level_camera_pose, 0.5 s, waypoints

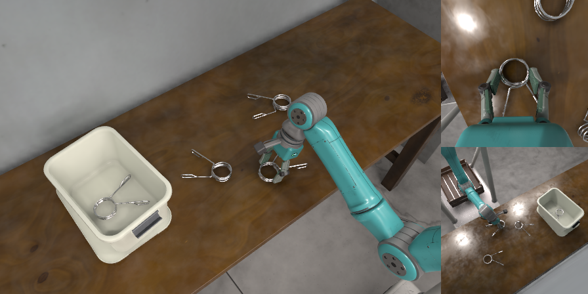R 142 938 600, -28 95 -10, -48 -5 87, 58. Camera 961, 0 81 59, 100 0 0
R535735400472595490452495587058

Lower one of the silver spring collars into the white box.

R527719397460592496438477575044
